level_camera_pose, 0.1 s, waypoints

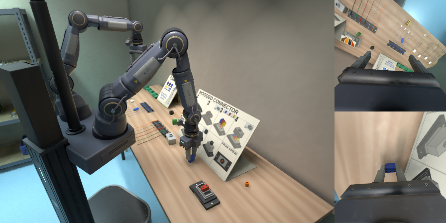R 91 630 747, 0 100 -1, 77 0 64, 29. L -189 300 1260, 0 100 0, -81 0 59, 110. Base. Camera 669, -2 46 89, 100 4 0
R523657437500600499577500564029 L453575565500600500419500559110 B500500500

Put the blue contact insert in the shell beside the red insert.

R523652437500600500578500563001 B501500500
